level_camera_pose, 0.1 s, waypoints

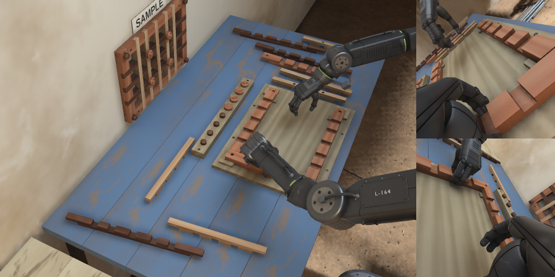R 327 1016 1153, 0 100 0, -95 0 -32, 46, tips 13 10 105, 20 69 106, 5 68 106, -8 34 55, -18 33 50. L 199 1073 939, 2 100 -2, -44 -1 -90, 30, tips 12 -18 105, 20 -60 105, 5 -60 105, -9 -36 47, -18 -35 43. Base. Camera 1102, 1 71 71, 100 -1 0
R582754538500600500405500468046t500500500i500500500m500500500r500500500l500500500 L550768485502600498456499410030t500500500i500500500m500500500r500500500l500500500 B500500500

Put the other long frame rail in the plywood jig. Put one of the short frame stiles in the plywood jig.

R582754538500600500405500469045i501501500r500501499 Lt500501500i500499500m500499500r501501500l501501501 B499500500
